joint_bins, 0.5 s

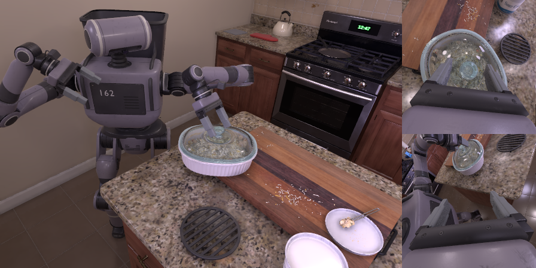R joints 83 28 -32 113 -72 86 23, 338 -37 285, 3 83 -56, 93 -23 -30, 94. L joints 142 72 -114 126 -104 106 91, 396 413 177, 44 48 -76, 74 -67 1, 75. Torso joints 320. Camera 1197 304 707, -82 5 -57, 2 100 4

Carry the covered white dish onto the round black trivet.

98 117 108 137 91 80 180 108 146 154 150 121 137 123 87 204 128
